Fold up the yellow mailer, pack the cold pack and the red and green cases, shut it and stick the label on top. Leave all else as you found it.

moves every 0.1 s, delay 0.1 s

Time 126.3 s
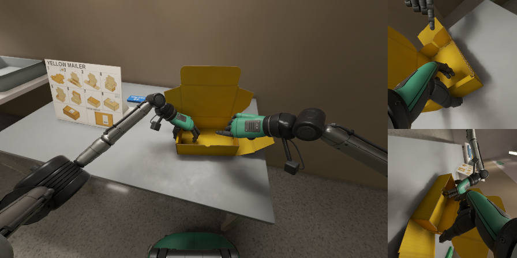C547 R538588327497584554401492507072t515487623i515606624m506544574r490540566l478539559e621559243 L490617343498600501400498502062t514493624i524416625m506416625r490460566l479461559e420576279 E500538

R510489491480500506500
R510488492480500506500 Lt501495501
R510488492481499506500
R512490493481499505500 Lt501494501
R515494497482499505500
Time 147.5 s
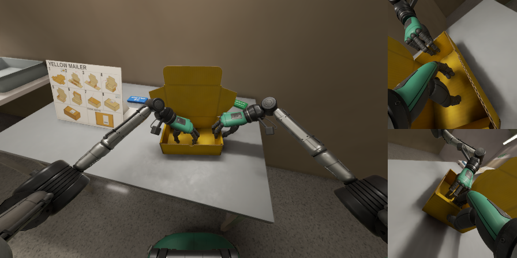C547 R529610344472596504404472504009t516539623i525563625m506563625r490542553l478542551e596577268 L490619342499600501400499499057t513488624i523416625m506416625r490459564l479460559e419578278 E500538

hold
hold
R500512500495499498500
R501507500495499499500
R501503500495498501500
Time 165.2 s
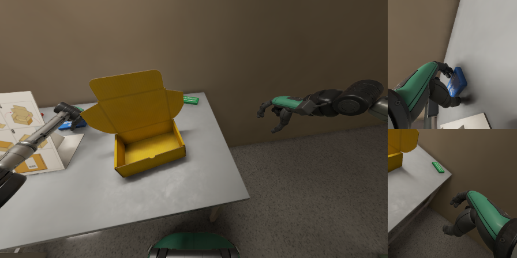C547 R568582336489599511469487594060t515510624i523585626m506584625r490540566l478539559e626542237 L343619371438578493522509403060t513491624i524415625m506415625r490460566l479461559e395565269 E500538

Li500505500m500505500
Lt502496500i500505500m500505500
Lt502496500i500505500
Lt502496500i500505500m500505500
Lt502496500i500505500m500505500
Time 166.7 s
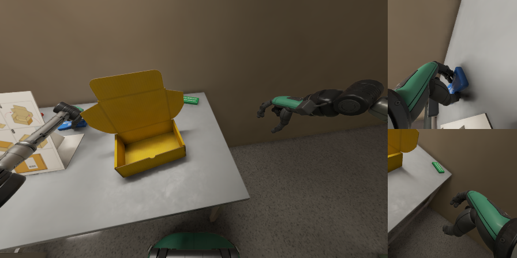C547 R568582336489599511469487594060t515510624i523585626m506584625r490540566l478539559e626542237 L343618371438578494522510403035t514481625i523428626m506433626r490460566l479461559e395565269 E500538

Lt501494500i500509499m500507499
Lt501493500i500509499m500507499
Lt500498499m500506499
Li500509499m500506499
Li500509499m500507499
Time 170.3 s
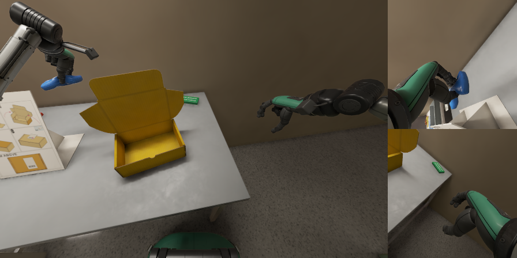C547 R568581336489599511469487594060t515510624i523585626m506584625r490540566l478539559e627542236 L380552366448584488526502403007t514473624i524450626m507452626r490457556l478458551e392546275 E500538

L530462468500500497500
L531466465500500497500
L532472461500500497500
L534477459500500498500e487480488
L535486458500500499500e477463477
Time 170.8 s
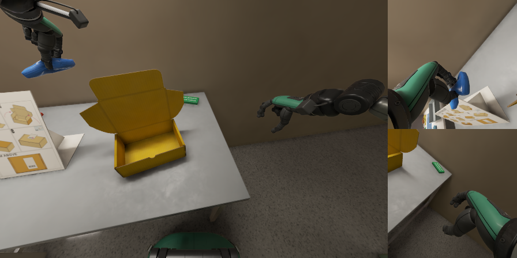C547 R568581336489599511469487594060t515510624i523585626m506584625r490540566l478539559e627542236 L396534349452587489525501403007t514473624i524451625m507452626r490457556l478458551e389541273 E500538

L535495456500499499500e475453470
L536508457500498499500e481460472
L537516460500497499500e489464478
Re500498500 L538527467500496500500e497471488
L538533473500495501500e504475497
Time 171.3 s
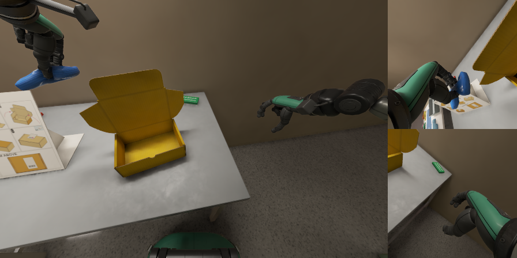C547 R568582336489599511469487594060t515510624i523585626m506584625r490540566l478539559e627542237 L415536328453587489527503404007t514473624i524451625m507452626r490457556l478458551e381522261 E500538

L537541481499494502500e511479510
L535543489500493502500e517482519
L534548496500493503500e523489528
L533548502500493503500e531491534
L532549507499493504500e536490536
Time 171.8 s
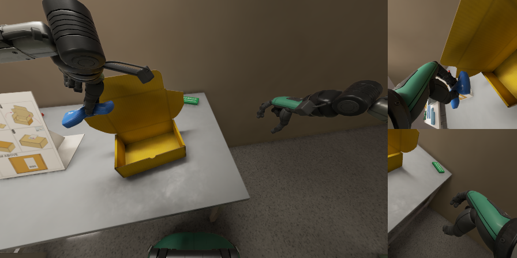C547 R568582336489599511469487594060t515510624i523585626m506584625r490540566l478539559e627542237 L433558321450585484538505407007t514473624i524451625m507452626r490457556l478458551e391514271 E500538

L531548511499492504500e544486536
L529548515499492504500e551488535
L528547518500492504500e557492533
L527547520500492504500e554507531
L525544520500492504500e549521527
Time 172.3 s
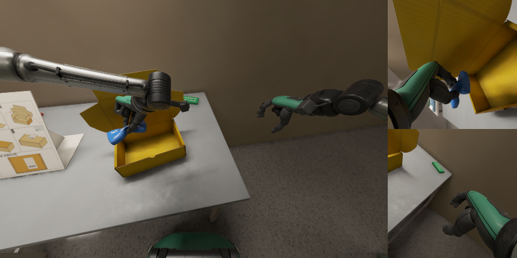C547 R568581336490599511469487594060t515510624i523585626m506584625r490540566l478539559e627542237 L447583327445580475550508414007t514473624i524451625m507452626r490457556l478458551e417511289 E500538

L517529513
L507510505
hold
hold
hold
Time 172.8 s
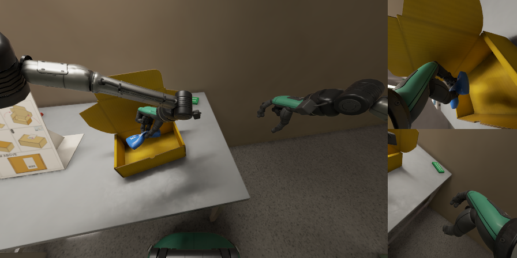C547 R568581336489599511469487594060t515510624i523585626m506584625r490540566l478539559e627542237 L452592332445578472555509417007t514473624i524451625m507452626r490457556l478458551e424516293 E500538

hold
L500498501
hold
hold
hold
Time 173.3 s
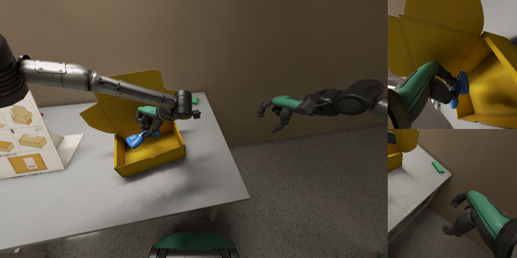C547 R568581336489599511469487594060t515510624i523585626m506584625r490540566l478539559e627542236 L452592332445579472555509417007t514473624i524451625m507452626r490457556l478458551e424515293 E500538

hold
L500517503500504500500
L500534506500507500500
L500544505
L501542502500502500500e510522506
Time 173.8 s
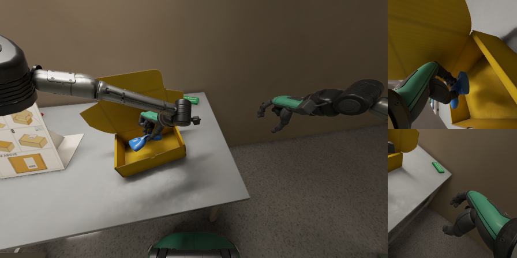C547 R568581336489599511469487594060t515510624i523585626m506584625r490540566l478539559e627542237 L452603334443578475550509414007t514473624i524451625m507452626r490457556l478458551e426521295 E500538

L501537500e511519505
L500528499
L500516500
hold
hold
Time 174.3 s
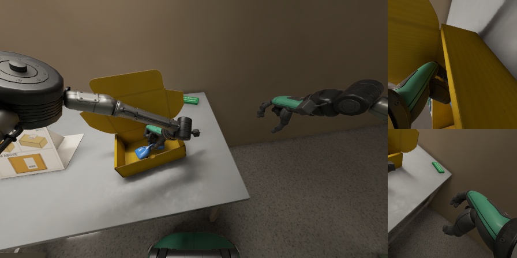C547 R568581336489599511469487594060t515510624i523585626m506584625r490540566l478539559e627542237 L452615334443578476549509413007t514474624i524451625m507452626r490457556l478458551e429528296 E500538

hold
L500500499
L500502499
L500504500
L500505500
L500499500
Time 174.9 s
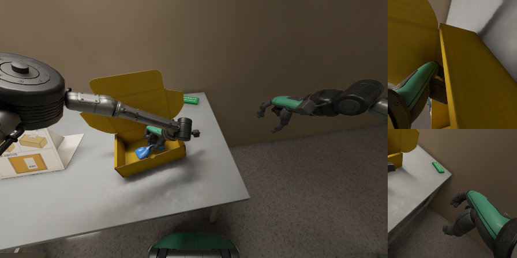C547 R568581336489599511469487594060t515510624i523585626m506584625r490540566l478539559e627542237 L452616334443578476549509413007t514474624i524452625m507453626r490457556l478458551e429529297 E500538

hold
hold
hold
hold
hold
hold
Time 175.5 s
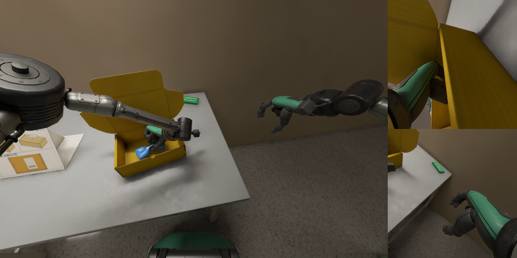C547 R568581336489599511469487594060t515510624i523585626m506584625r490540566l478539559e627542237 L452616334443578476549509413007t514474624i524452625m507453625r490457556l478458551e429529296 E500538

Lt502489498i500499500m500498499r500501502l500501501
Lt501499499i501485502m500484500r500501504l501501503
Lt501505500i502477501m500475501r500503507l501503506
Lt501506500i500478500m499478499r500502508l501502507
Li498481497m499483499
Li497489496m499491498l500500503
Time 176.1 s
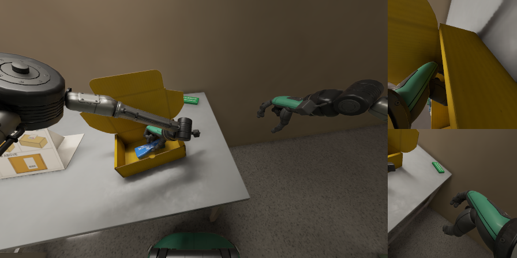C547 R568581336489599511469487594060t515510624i523585626m506584625r490540566l478539559e627542237 L452616334443578476549509413041t515481625i525426626m506426625r490460565l479461558e429529296 E500538

Lm500498500
Lt500500499i500502500m500503500r500500501
Lt500492499i501501502m500501500
Lt501487499i501503502m500502500r500500498l500500498
Lt500499500i500503501r499500500l500500501
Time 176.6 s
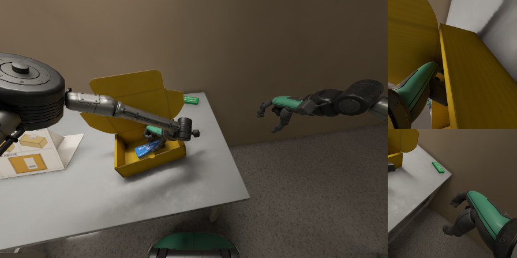C547 R568581336489599511469487594060t515510624i523585626m506584625r490540566l478539559e627542237 L452616334443578476549509413040t515477624i524421625m506424625r490460566l479461559e429529296 E500538

Lt500501500i500501500m500501500
Lt500497499i500504500m500503500r500499500l501500500
Lt500490498i500505499m500505499r501500497l501500497
Lt501488498i500506499m500506499
Lt501492499m500503500r500500497
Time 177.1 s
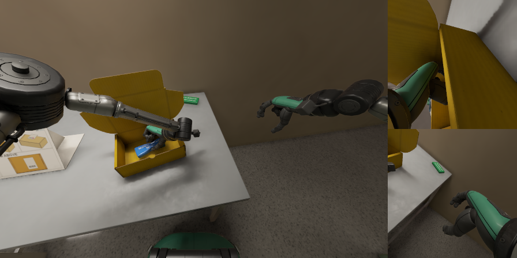C547 R568581336489599511469487594060t515510624i523585626m506584625r490540566l478539559e627542237 L452616334443578476549509413031t515473623i524425625m506430624r490460563l479461557e429529296 E500538

Lt500497500i500503500r500500497l500500497
Lt500499500
Lt500501500i500501500m500499500
Lt500507501i500496501m500493501r500500501l500500501
Lt500515501i500490501m500487501r499499504l500501502
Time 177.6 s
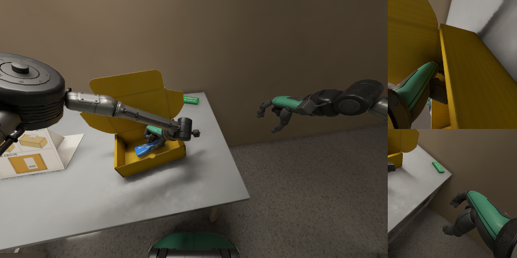C547 R568581336489599511469487594060t515510624i523585626m506584625r490540566l478539559e627542237 L452616334443578476549509413033t515475624i524425625m506429625r491460561l479461555e429529296 E500538

Lt500517500i500489500m500485500r500500504l500499504
Lt500515500i500491500m500490500r500499503l500499503
Lt500508500i500496500r500500502l500500503
Lt500503500i500499500r500500502
Lt500499500
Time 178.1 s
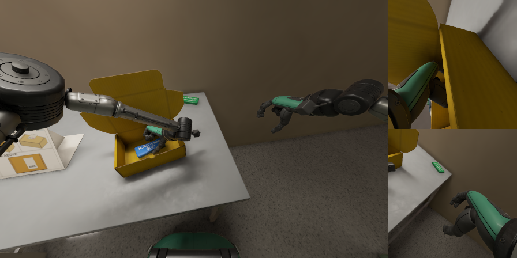C547 R568581336489599511469487594060t515510624i523585626m506584625r490540566l478539559e627542237 L452616334443578476549509413063t515492625i524414626m506415625r490460566l479461560e429529296 E500538

Lt500499500
hold
L500496500
L500487500
L500475498t500502500i500498500m500497500
L501463495
L502454493i500498500e489472493
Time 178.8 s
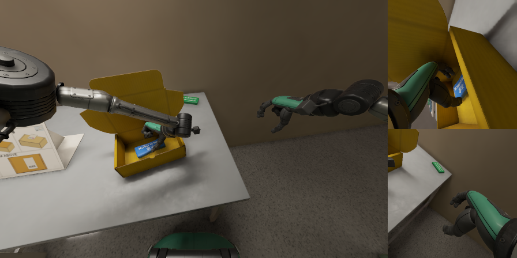C547 R568581336489599511469487594060t515510624i523585626m506584625r490540566l478539559e627542236 L453607333443579476549509413066t515494625i524413626m506413625r490460566l479461560e426524295 E500538

L503449492e491470492
L503457493e492474492
L501476495
hold
hold
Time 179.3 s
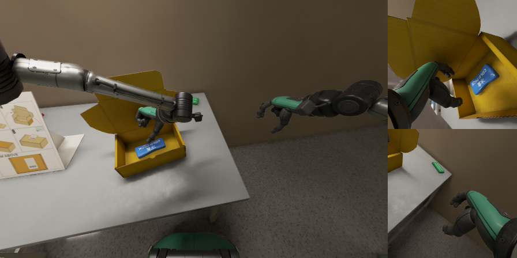C547 R568582336489599511469487594060t515510624i523585626m506584625r490540566l478539559e627542237 L454591330443579476549509413067t515494625i524412626m506412625r490460566l479461560e423514293 E500538

hold
hold
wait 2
L500501500
hold
hold
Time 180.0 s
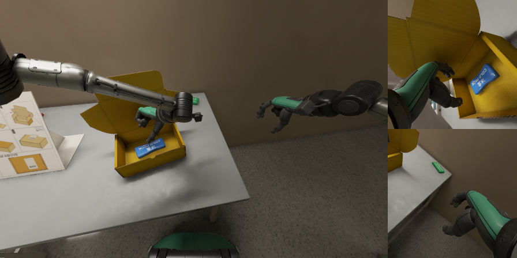C547 R568582336489599511469487594060t515510624i523585626m506584625r490540566l478539559e627542237 L454591330443579476549509413067t515494625i524412626m506412625r490460566l479461560e423515293 E500538

hold
hold
B499503499
B497506497
B494511496
B492514495
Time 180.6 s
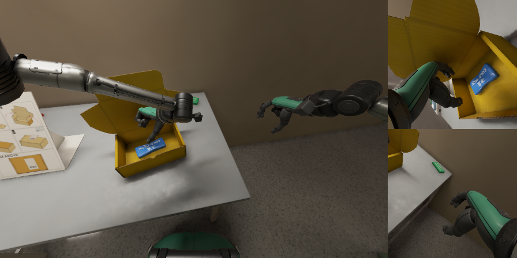C547 R568582336489599510469487594060t515510624i523585626m506584625r490540566l478539559e626542236 L453591330443578476549509413067t515494625i524412626m506412625r490460566l479461560e423515292 E500538

B491518493
L499499499 B489521491
B487525490
B486528489
B484531487
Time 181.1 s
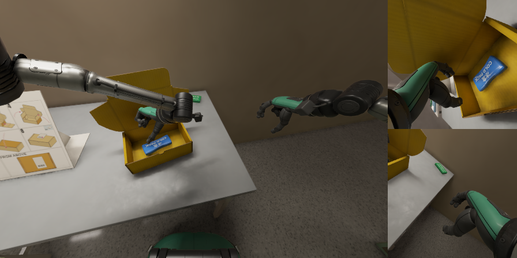C547 R568582336489599510469487594060t515510624i523585626m506584625r490540566l478539559e626542237 L453591330443578476549509413067t515494625i524412626m506412625r490460566l479461560e423514293 E500538

B482535486
B481538485
B480541484
B478543482
B477546481
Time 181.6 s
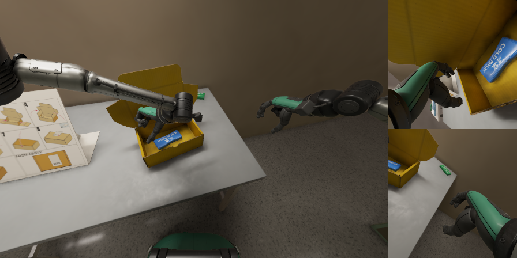C547 R568582336489599510469487594060t515510624i523585626m506584625r490540566l478539559e626542236 L454591330443578476549509413067t515494625i524412626m506412625r490460566l479461560e423514292 E500538

B476548481
B475550480
B474552479
B473554478
B472556478
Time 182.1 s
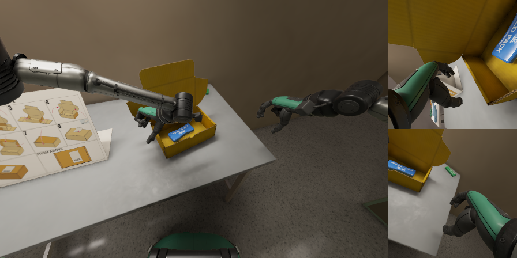C547 R568582336489599511469487594060t515510624i523585626m506584625r490540566l478539559e626542237 L454591330443578476549509413067t515494625i524412626m506412625r490460566l479461560e423515293 E500538

B472557477
B471558477
B471559477
B470559477
B471560476
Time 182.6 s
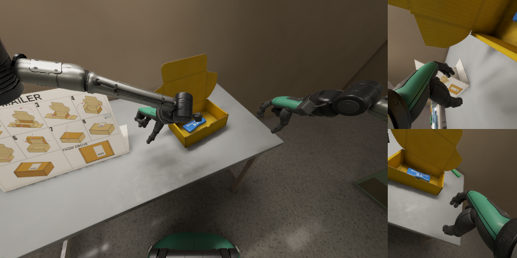C547 R568582336489599511469487594060t515510624i523585626m506584625r490540566l478539559e627542237 L454591330443578476549509413067t515494625i524412626m506412625r490460566l479461560e423515293 E500538

B470560476
B470560476
B470559476
B471559476
B472558477
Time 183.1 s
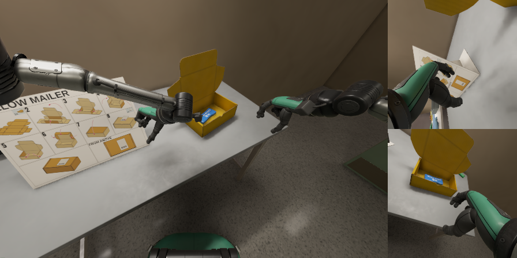C547 R568582336489599511469487594060t515510624i523585626m506584625r490540566l478539559e627542237 L454591330443579476549509413067t515494625i524412626m506412625r490460566l479461560e423515293 E500538

B472556477
B472555478
B473554478
B474552479
B475550480
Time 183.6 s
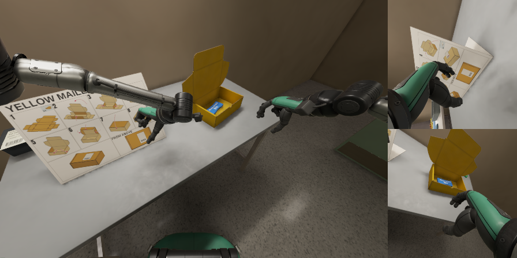C547 R568582336489599511469487594060t515510624i523585626m506584625r490540566l478539559e627542237 L454591331443579476549509413067t515494625i524412626m506412625r490460566l479461560e424515293 E500538

B476548481
B477546482
B478543483
B480540484
B482537485
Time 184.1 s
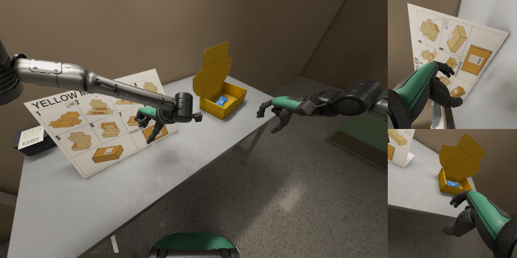C547 R568582336490599511469487594060t515510624i523585626m506584625r490540566l478539559e627542237 L454591331443579476549509413067t515494625i524412626m506412625r490460566l479461560e424515293 E500538

B483534486
B484531487
B486528489
B487524490
B489520492
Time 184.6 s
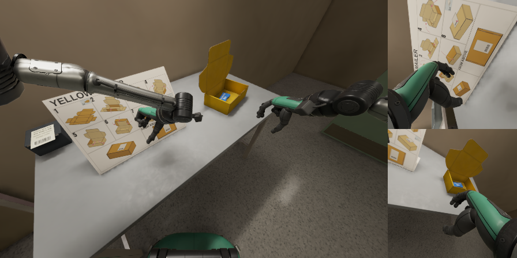C547 R568582336490599511469487594060t515510624i523585626m506584625r490540566l478539559e627542237 L454591330443579476549509413067t515494625i524412626m506412625r490460566l479461560e424515293 E500538

B491517493
B493514495
B495510496
B497506498
hold
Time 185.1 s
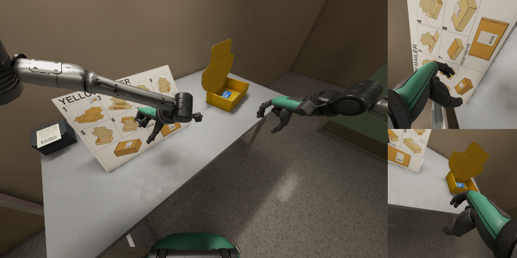C547 R568582336490599511469487594060t515510624i523585626m506584625r490540566l478539559e627542237 L454591330443579476549509413067t515494625i524412626m506412625r490460566l479461560e424515293 E500538

hold
hold
hold
hold
L498496500t500501500i500499500m500499500
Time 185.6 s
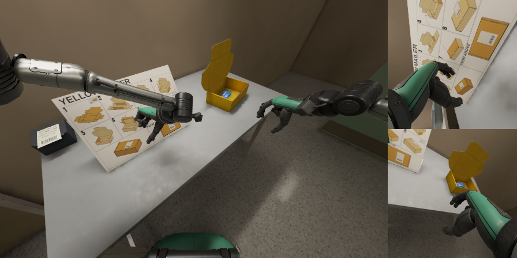C547 R568582336489599511469487594060t515510624i523585626m506584625r490540566l478539559e627542237 L454591330443579476549509413067t515494625i524412626m506412625r490460566l479461560e423515293 E500538

L494478504501500499500
L489458509502500498500
L484447511502500497500e477474482
L480447512502500496500e477475480
L477449513503501496500e475478478
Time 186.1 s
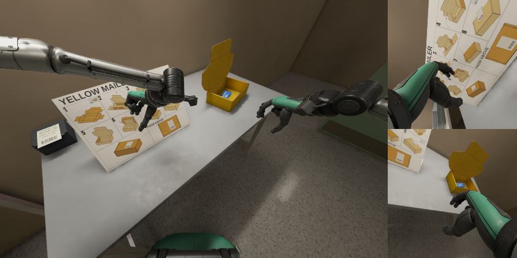C547 R568582336489599511469487594060t515510624i523585626m506584625r490540566l478539559e627542237 L448572335446581478550509414069t515495625i524411626m506411625r490460566l479461560e415505286 E500538

L473451515503501495500e474483477
L469453516504500495500
L466456518504500494500
L462461519505500492500
L457467520505500491500
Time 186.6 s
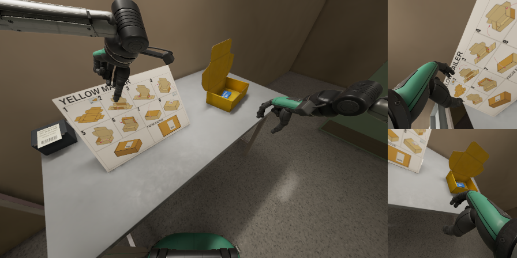C547 R568582336489599511469487594060t515510624i523585626m506584625r490540566l478539559e627542237 L432550344456588484550509414069t515495625i524411626m506411625r490460566l479461560e401500274 E500538

L453475521506500490500e473505477
L450483523507499489500e475508478
L448491523508499489500e476513480
L447499523508499488500e477518482
L448508523509499488500e479519483
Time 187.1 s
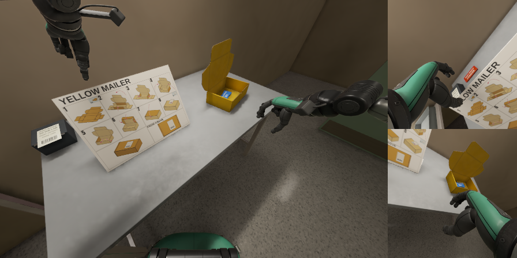C547 R568582336489599511469487594060t515510624i523585626m506584625r490540566l478539559e627542237 L408542355474596494553509416069t515495625i524411626m506411625r490460566l479461560e389505264 E500538

L449516522509498488500e482520486
L452524521509498488500e485521489
L455530520509498488500e487521490
L459537519509498488500e489522492
L462540518509498488500e491521494
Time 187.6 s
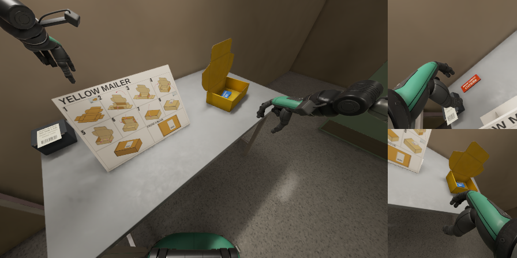C547 R568582336489599511469487594060t515510624i523585626m506584625r490540566l478539559e627542237 L384555366495599509558510419069t515495625i524411626m506411625r490460566l479461560e382515259 E500538

L466543516509497489500e494518497
L469546515509497489500
L472550514509497490500
L475552514509497490500
L479553513509497490500
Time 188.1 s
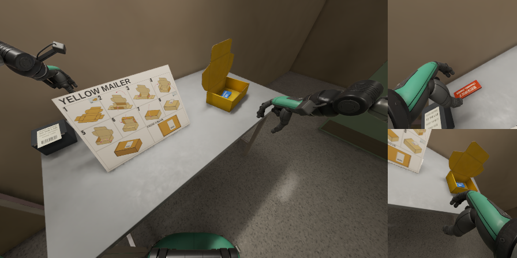C547 R568582336489599511469487594060t515510624i523585626m506584625r490540566l478539559e627542237 L369578374512596523563511423069t515495625i524411626m506411625r490460566l479461560e380525259 E500538

L482555512509497491500
L485556511509496491500e507521515
L488554509508496492500e510519516
L493535506505498495500e508515512
L498515502502499498500
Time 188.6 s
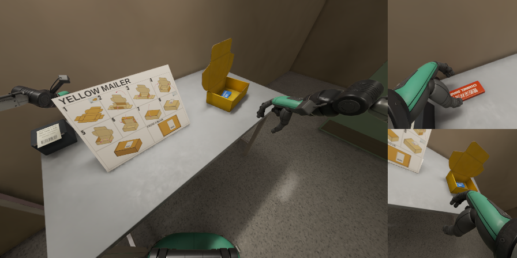C547 R568582336489599511469487594060t515510624i523585626m506584625r490540566l478539559e627542236 L361602379523590537569512428069t515495625i524411626m506411625r490460566l479461560e383535265 E500538

hold
hold
hold
hold
L502501501
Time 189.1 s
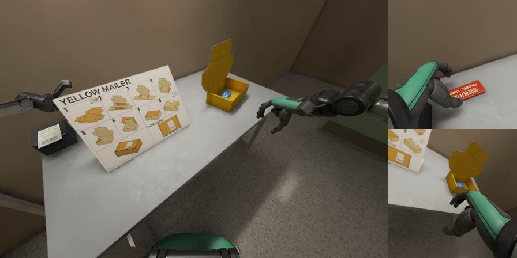C547 R568582336489599511469487594060t515510624i523585626m506584625r490540566l478539559e627542237 L361603380523590537569512429069t515495625i524411626m506411625r490460566l479461560e383535265 E500538

L502501501
hold
hold
hold
L505515501499499501500t500499500i500501500m500501500
L508529502498498502500t501494500i500503500m500503500r500500498l500499499
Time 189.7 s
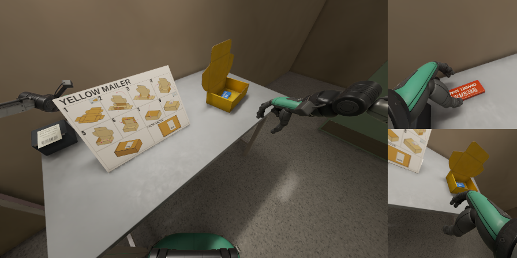C547 R568582336489599511469487594060t515510624i523585626m506584625r490540566l478539559e627542237 L361604380523590537569512429069t515495625i524411626m506411625r490460566l479461560e384536267 E500538

L510535503t500496500i500504500m500505500r499500500l501500500
L507531505499499501500i500502500m500502500
L506527506i500501500m500502500r500500501l500500501
L504523506t500497500i500501500m500501500
L502515504t500492500i500504500m500504500r500500498l500499498
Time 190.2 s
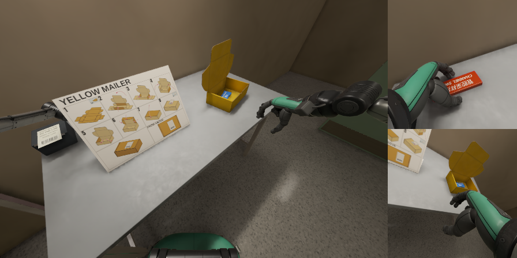C547 R568582336489599511469487594060t515510624i523585626m506584625r490540566l478539559e627542237 L365618382520591536570512430062t515491624i524415626m506415625r490460566l479461560e390543273 E500538

Lt500487499i499506500m500506499r500500497
Lt497503500i500500499m500499500r500500501l501500500
Lt496506500i500498500m500498500r500500501
Lt494509500r500500502
Li500501500m500501500
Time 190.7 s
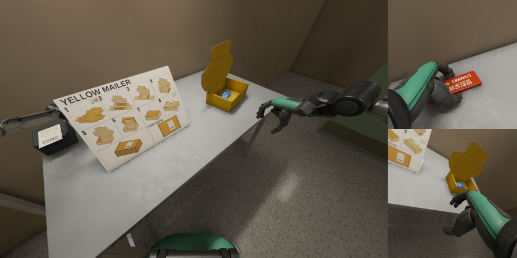C547 R568582336489599511469486594060t515510624i523585626m506584625r490540566l478539559e626543237 L366619383521591536570511430054t519485624i524416625m506416625r490460566l479461559e390544274 E500538

L499508501t492507501
L499502501t492504501i500501500m500501500
L498500501t495497501i500505500m500505500e500495502
L498501501
Lt498496500i500505500m500505500
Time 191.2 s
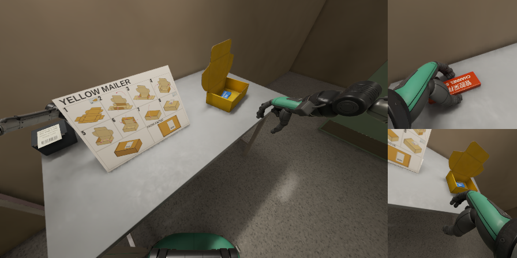C547 R568582336489599511469487594060t515510624i523585626m506584625r490540566l478539559e627542237 L366618383521591535570511430052t517487625i524420625m506419625r490460566l479461560e390542274 E500538

Lt498496500i500505500m500505500
Lt498496500i500505500m500505500
Lt498496500m500505500
Lt498497499i500501500m500501499
Lt499490499i500503500m500503499r500500498l500500498
Lt499483497i499506499m500506498r500500497
